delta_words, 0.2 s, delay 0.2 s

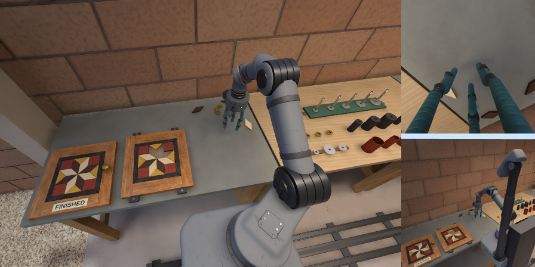R 161 709 612, -1 100 -1, -97 -1 -26, 56. Base. Head -10 52. Camera 768, 0 79 62, 100 0 0

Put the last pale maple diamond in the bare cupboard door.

R right 87 down 2 away 37 cw 1 B500500500 E499500
